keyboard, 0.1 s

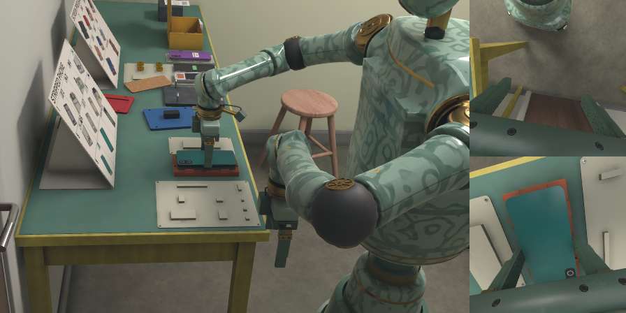R -4 818 1382, 0 100 0, 14 0 -99, 75. L 150 740 926, 0 100 -1, 10 -1 -99, 110. Base. Camera 859, 5 51 86, 100 -9 0

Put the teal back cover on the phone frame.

R> f2 x2
